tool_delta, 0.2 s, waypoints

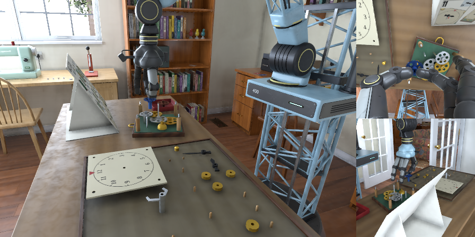R -98 235 790, -1 100 -1, -32 1 95, 5, tips 0 -18 158, 30 94 176, 0 11 160, -30 95 177. Base. Camera 396, 1 38 93, 100 -2 0

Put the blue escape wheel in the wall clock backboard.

R504533500499500554495t500506497i500500500m500492496r500500500 B500500500
